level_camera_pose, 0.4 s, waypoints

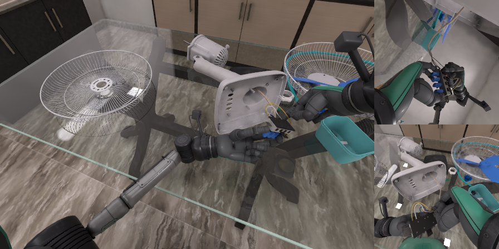R 231 356 305, -59 81 -2, 40 32 86, 0, tips 21 44 80, 17 51 125, 6 44 74, -10 40 66, -22 39 60. L 188 363 269, 62 -75 -23, -79 -59 -17, 47, tips 14 -18 124, 27 -89 125, 4 -71 123, -10 -43 56, -22 -41 51. Camera 542, -2 77 63, 100 2 0
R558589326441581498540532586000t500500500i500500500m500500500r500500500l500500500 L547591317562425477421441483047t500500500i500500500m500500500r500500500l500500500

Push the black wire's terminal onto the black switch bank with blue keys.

R559587326441580495539534586000i497512502 L549587317558423474419445482032t505464488i494532495m502508497
